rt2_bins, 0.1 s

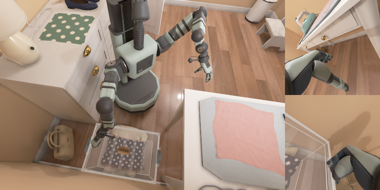R 334 -580 347, 4 -20 -98, 21 -96 20, 0, tips 18 37 68, 15 39 104, 5 36 63, -9 33 56. L 439 250 690, 1 0 -100, -100 -8 -1, 81, tips 13 10 103, 18 -89 104, 3 -89 105, -11 -90 102. Camera 615 -410 1419, -36 30 -89, 59 80 3

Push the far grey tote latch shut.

0 115 115 127 128 128 114 255 128 128 128 128 128 128 128 128 128 128 128 128 128 128 128 128 128 128 0 128 128 128 128 128 128 128 128 128 128 128 128
